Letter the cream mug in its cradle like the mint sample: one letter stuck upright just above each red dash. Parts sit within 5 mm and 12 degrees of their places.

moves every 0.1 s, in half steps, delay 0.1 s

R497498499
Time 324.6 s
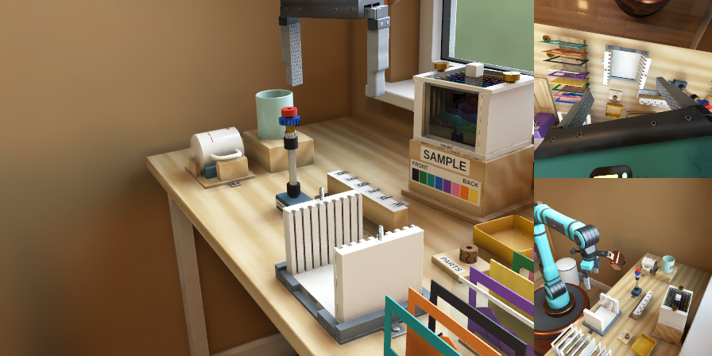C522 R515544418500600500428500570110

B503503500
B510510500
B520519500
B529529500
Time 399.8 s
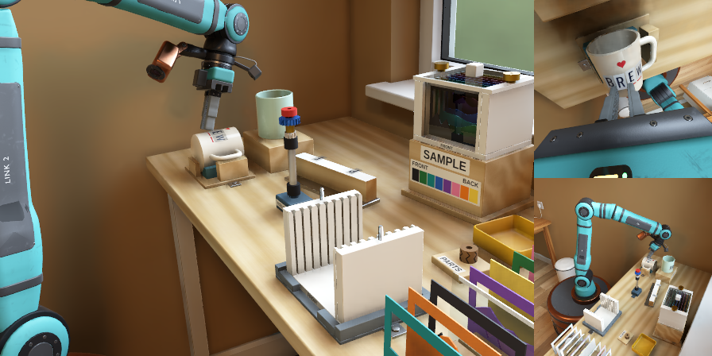C522 R458593555476592468541480411016

hold
R499502498
hold
hold
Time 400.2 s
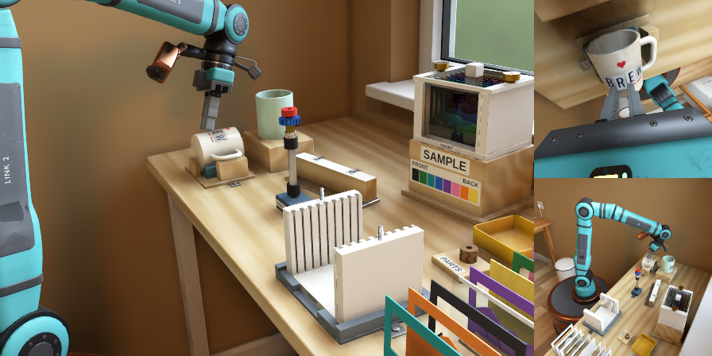C522 R458594555476592468541480411016

hold
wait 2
R501502497500500500510
hold
hold
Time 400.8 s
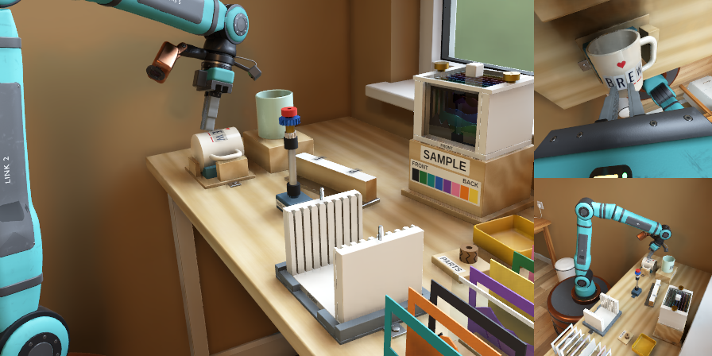C522 R458594555476592468541480411017

hold
hold
R499498498500500500492
hold
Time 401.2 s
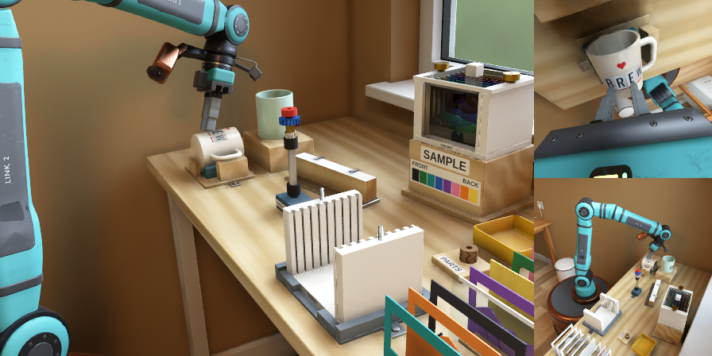C522 R458594555476592468541480411026

hold
R499502498500500500506
hold
hold
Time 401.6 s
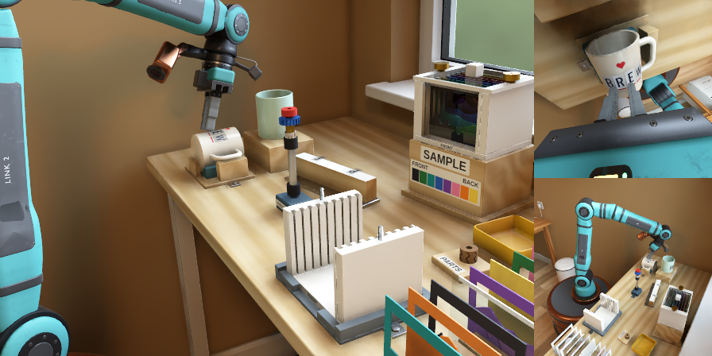C522 R458594555476592468540479411020

hold
R499498498
R497492499
R499486503
R512486507
R526492512500500500481
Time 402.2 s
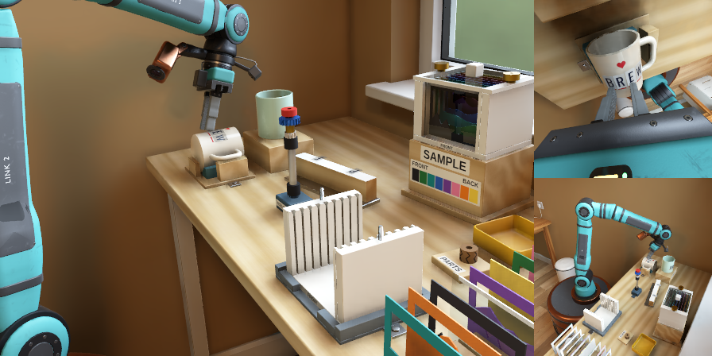C522 R458593556476592468541479411025

R525498510
hold
hold
R498498497
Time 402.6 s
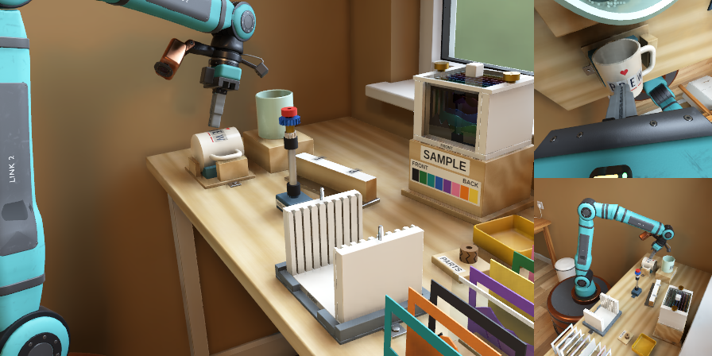C522 R462593558476591468541479411002

R500508496
R498518494
R498514494
R500506496
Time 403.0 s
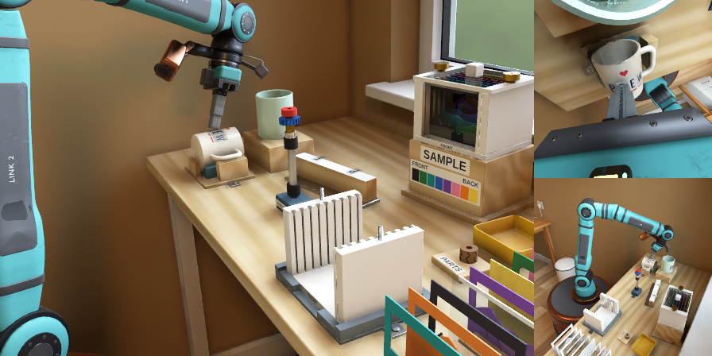C522 R462593557476592468541479411002

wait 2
R499498498
R497490499
R490490495
R482494490
R484506489
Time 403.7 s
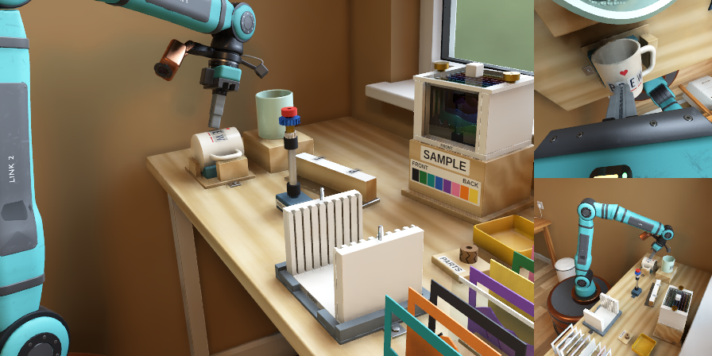C522 R461593557476592468541479411002

R492514491
hold
R501508497
hold
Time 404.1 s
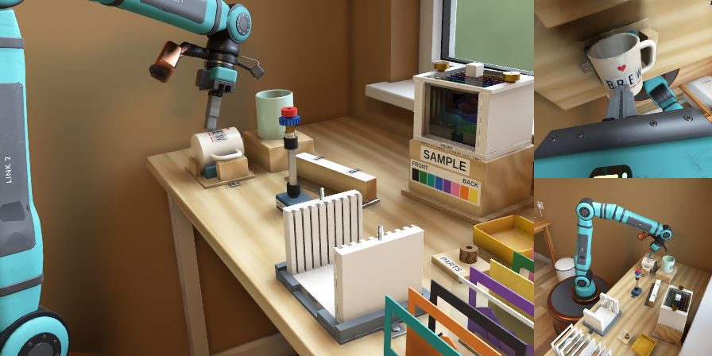C522 R459593556476592468541480411002

R501504497
R500498500
R498492501
R492490498
R483494492
R484504489
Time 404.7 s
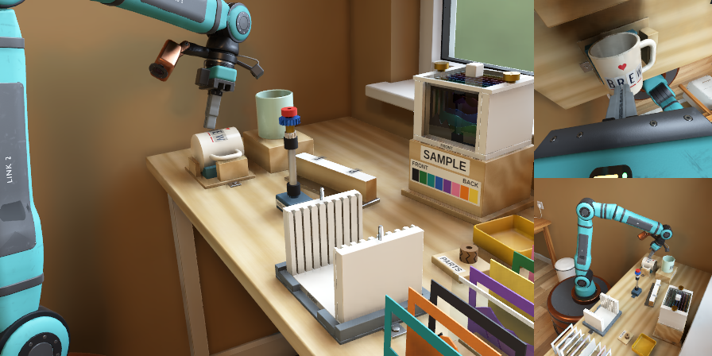C522 R459593556476591468540479411002

R492512491
R500512496
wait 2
R500500500
R502490499
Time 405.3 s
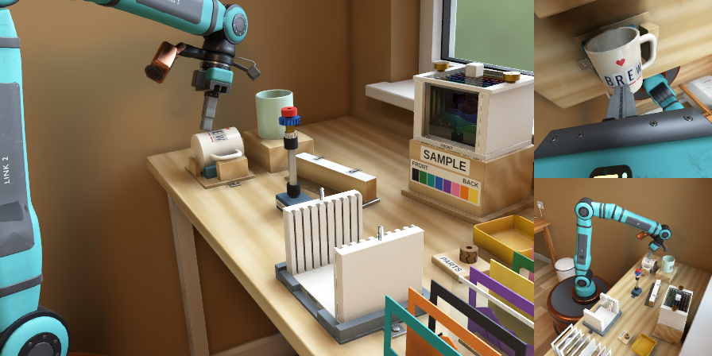C522 R457594555476592468541480411002

R508476497501500497500
R520462490502504496540
R543456475501518490540
R570458460501534483539
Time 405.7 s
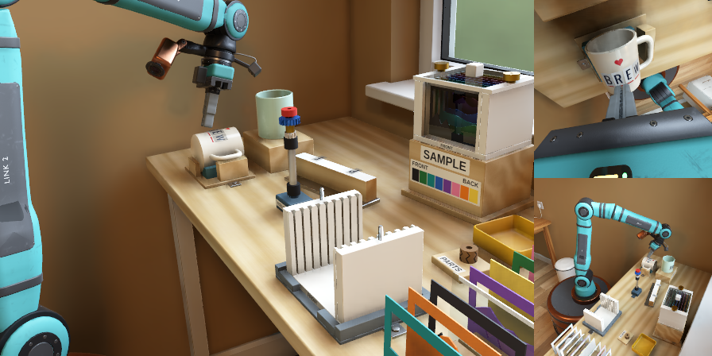C522 R459591555476592468540479411005

R596468446503550475500
R609478437504562469500
R618488432504570469500
R620494431506574468500
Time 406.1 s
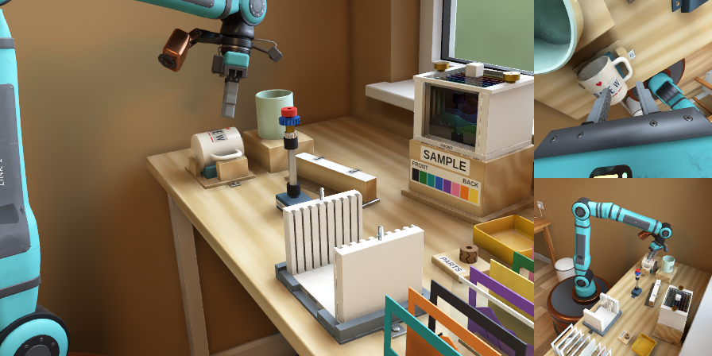C522 R473585547481595475513477403044

R620502431508576471500
R618508429511576472500
R618516429512576474500
R620524431511574476500
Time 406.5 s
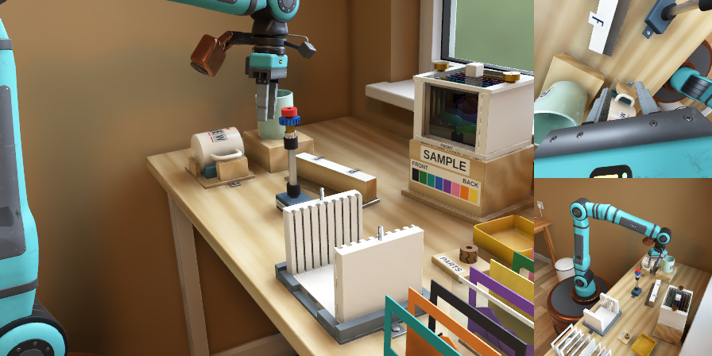C522 R494585535488598486466483408044

R616534433513572480500
R611544436513564482500
R589554446510548486500
R564556459506530491500
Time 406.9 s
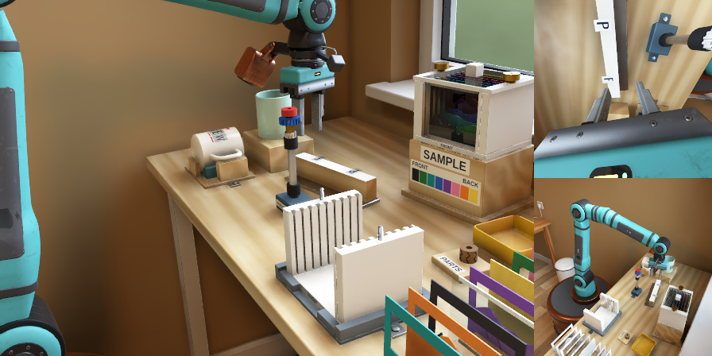C522 R515591524497600497428495431044

R535548477
R515534490
R503516498
hold
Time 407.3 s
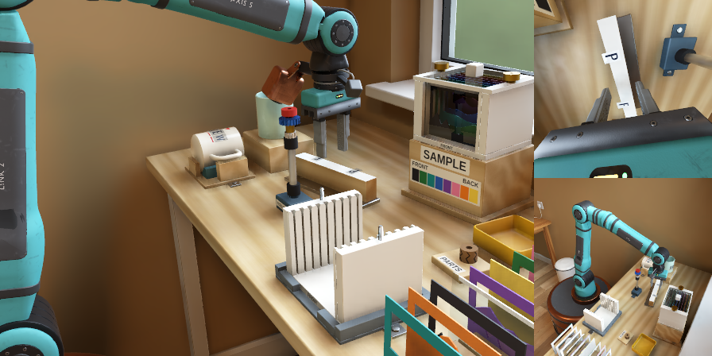C522 R523600518500600500419500441044

hold
hold
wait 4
R496514500
R496532500
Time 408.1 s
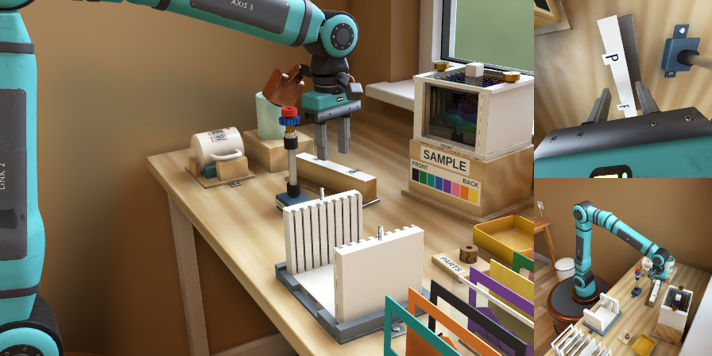C522 R524600518500600500420500441044

R496546500
R497546499
R497538499
R497530499
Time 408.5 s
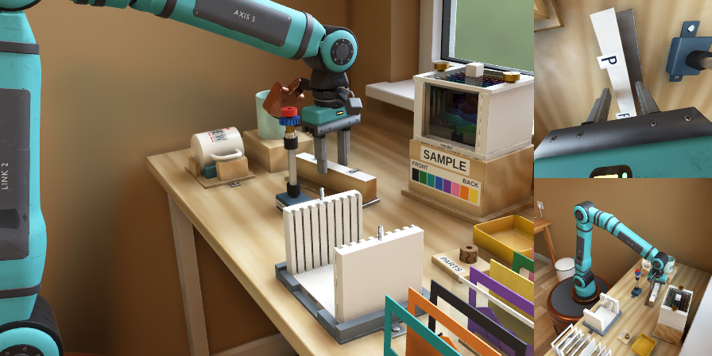C522 R523608518500600500420500441044

hold
R498506501500502500475
hold
hold
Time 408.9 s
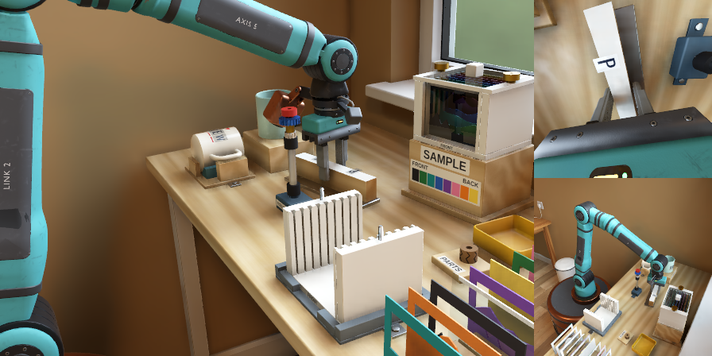C522 R523611518500600500419500441027

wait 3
R501496494
R505496490500502500500
R512496478500504500500
R520496468500506500500
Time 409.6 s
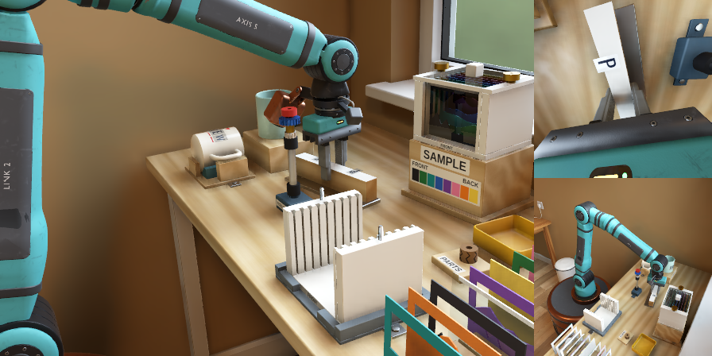C522 R524611518500600500419500441028

R526496455500508500500
R528496447499510498500
R528494440499512498500
R527494435499512498500
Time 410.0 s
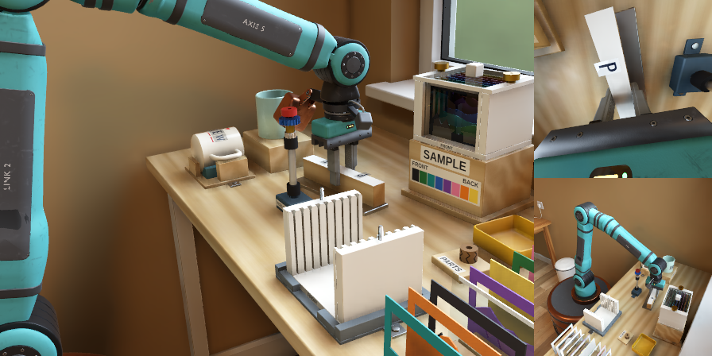C522 R528612511500600501416500445028

R525492432499512498500
R521492432499510498500
R515492434499510498500
R508492435500510500500
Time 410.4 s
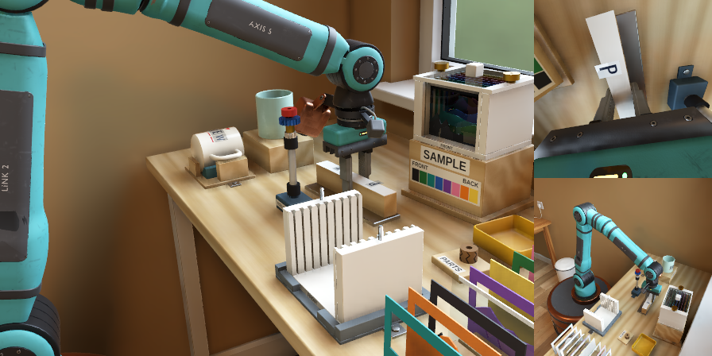C522 R532612499500600500413500451028

R504492440500510500500
R502492447500508500500
R500490462
R497490473500504500500
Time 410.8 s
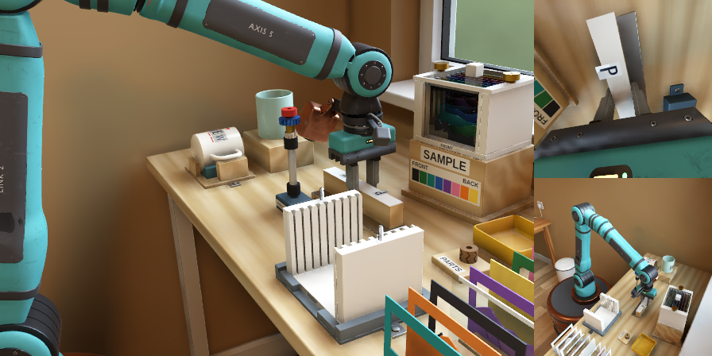C522 R534612489500600500410500456028

hold
R497492495
hold
R497492499
hold
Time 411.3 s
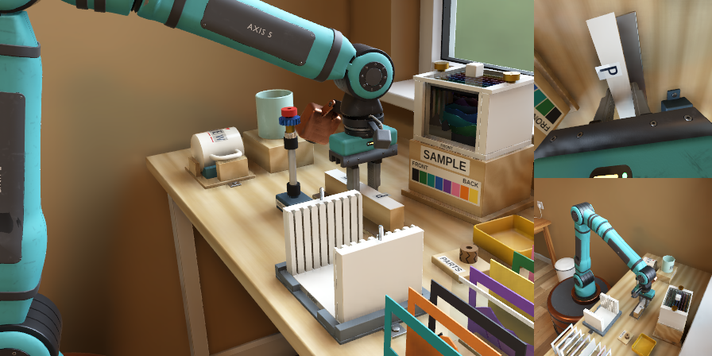C522 R534612487500600500410500457028

R497492499500500500520
hold
hold
hold
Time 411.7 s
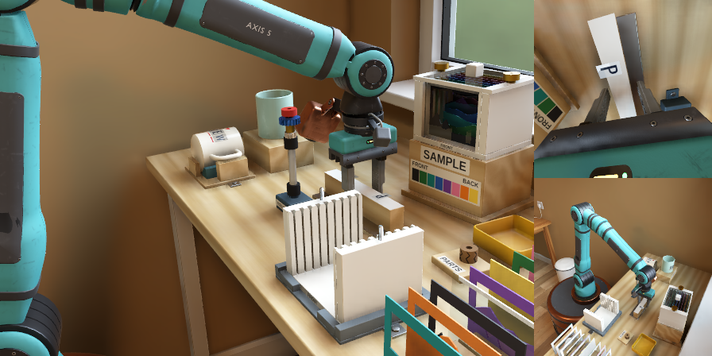C522 R533611487500600500410500457048

R498496501
R497482499
R497464499
R500438500
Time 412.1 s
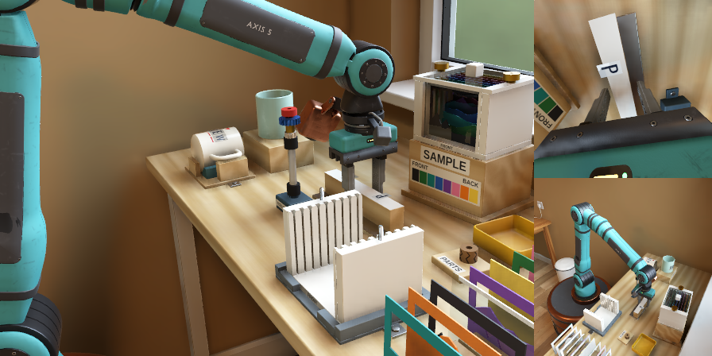C522 R534610487500600500410500457048

R501414502500500500522
R504392502
R504380502500500500540
R504374502500500500540
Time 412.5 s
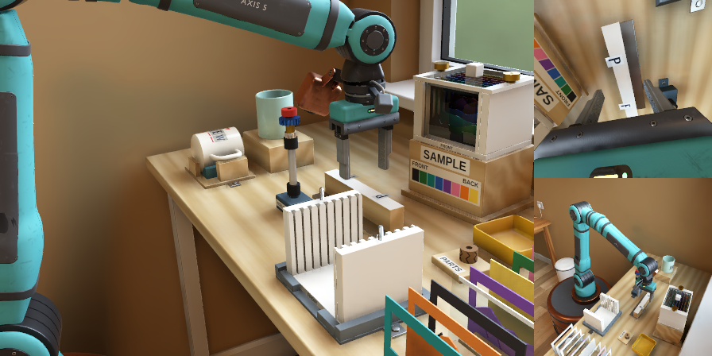C522 R534595487500600500410500457080

R502376503
R499388503
R498406501
R497434499
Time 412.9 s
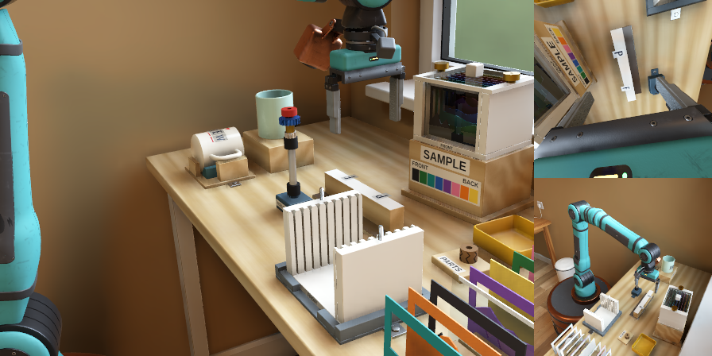C522 R535575487500600500410500457110

R497456499
R497476499
hold
hold
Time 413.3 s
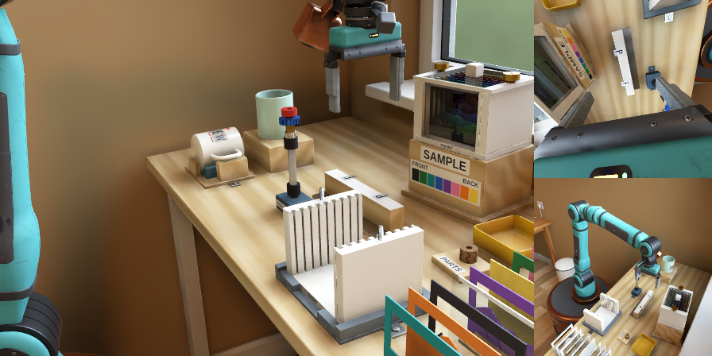C522 R535567487500600500410500457110

R497498499
hold
hold
hold
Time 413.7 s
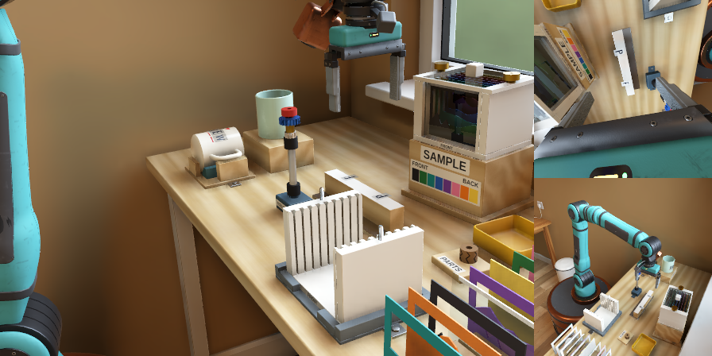C522 R535567487500600500410500457110

hold
hold
hold
hold
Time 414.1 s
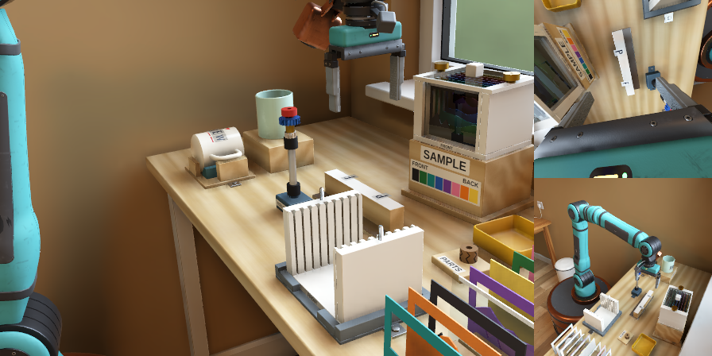C522 R535568487500600500410500457110

done
